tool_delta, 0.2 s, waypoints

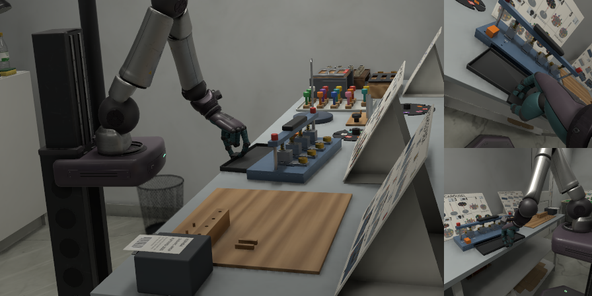R 12 549 2040, 5 100 -2, 90 -6 -43, 17, tips 15 30 124, 23 62 126, 5 62 125, -10 41 57, -21 41 52. Base. Camera 568, -2 25 97, 100 6 0

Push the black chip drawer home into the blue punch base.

R500497498498500502485t503527489i498484494m500487494r500500499l500500500 B500500500
